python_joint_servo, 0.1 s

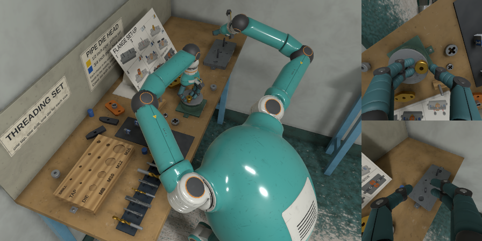R joints 145 116 -90 112 67 -82 148, 537 -536 208, 64 -43 -64, -55 -83 0, 37, tips 0 -27 145, 12 26 146, -12 26 146. L joints 144 18 -77 72 110 -94 -16, 430 -164 97, 1 0 -100, 21 98 0, 29, tips 0 24 145, 12 -23 146, -12 -22 146. Torso joints 332. Base. Camera -174 567 980, 45 -50 -74, -74 -67 0
right.servo_j([2.527, 2.018, -1.566, 1.949, 1.174, -1.429, 2.580])
right.gripper.move(0.037)
right.move_thumb(0.000, -0.027, 0.145)
right.move_index(0.012, 0.026, 0.146)
right.move_middle(-0.012, 0.026, 0.146)
left.servo_j([2.511, 0.310, -1.339, 1.251, 1.925, -1.649, -0.274])
left.gripper.move(0.029)
left.move_thumb(0.000, 0.024, 0.145)
left.move_index(0.012, -0.023, 0.146)
left.move_middle(-0.012, -0.022, 0.146)
torso.move(0.332)
base.move(0.000, 0.000, 0.000)

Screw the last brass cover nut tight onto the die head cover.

right.servo_j([2.528, 2.019, -1.565, 1.948, 1.175, -1.430, 2.578])
right.move_thumb(0.000, -0.028, 0.145)
right.move_middle(-0.012, 0.027, 0.147)
left.servo_j([2.537, 0.314, -1.376, 1.247, 1.965, -1.625, 0.198])
left.move_thumb(0.000, 0.023, 0.145)
left.move_index(0.012, -0.022, 0.146)
